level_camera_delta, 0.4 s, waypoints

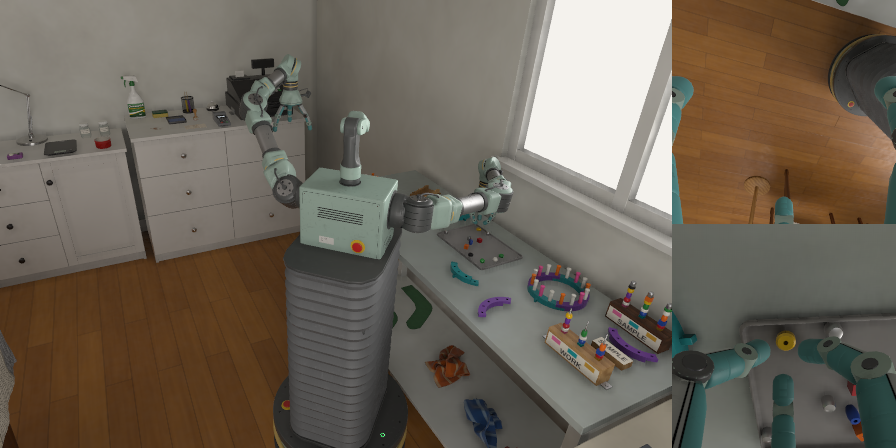R 628 990 1826, 0 100 1, -14 1 -99, 27, tips 0 -21 147, 18 11 147, -19 10 147. L -174 646 1999, 0 100 0, 94 0 -34, 142, tips 0 82 147, 71 -41 147, -71 -41 147. Base. Camera 1044, 1 49 87, 100 -2 0

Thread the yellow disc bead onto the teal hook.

R498536498499500500499t500501500i499499500m500500500 L500500500500500500500 B500500500
